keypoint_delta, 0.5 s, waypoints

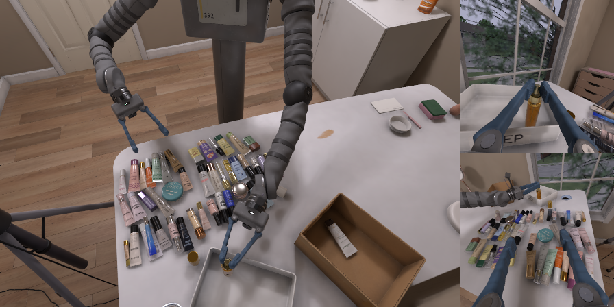R -284 652 536, 55 46 -69, -78 0 -62, 100. L -17 695 156, -47 -1 -88, -88 0 47, 13. Camera 818, -1 81 59, 100 2 0

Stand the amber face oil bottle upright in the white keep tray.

R500500500500500500500500500 L500501500511499494489499505
